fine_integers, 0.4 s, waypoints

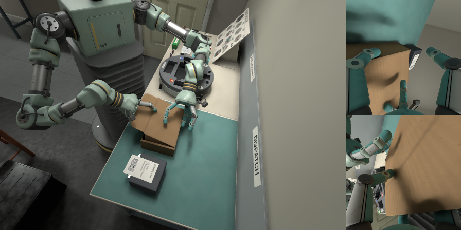R 491 -37 108, 37 70 -61, -52 -38 -76, 42, tips 0 -31 147, 24 14 146, -25 14 146. L 626 26 119, 47 -63 -61, 83 9 55, 110, tips 0 63 147, 53 -33 147, -55 -31 147. Base. Camera 863 -299 710, -40 45 -80, 63 76 11
49129,-3717,10763,-20644,8425,-1136,4215,0,-3118,14666,2406,1417,14631,-2459,1365,14616,62639,2592,11854,16748,14736,-897,10953,0,6274,14705,5344,-3253,14697,-5457,-3147,14681,0,0,0

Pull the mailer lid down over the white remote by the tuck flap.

48289,-4414,9506,-21358,8942,-637,4012,0,-2763,14581,2482,1421,14628,-2440,1326,14621,62125,1710,11210,18537,14250,468,11026,0,6290,14702,5444,-3253,14697,-5493,-3157,14676,-2,2,-3
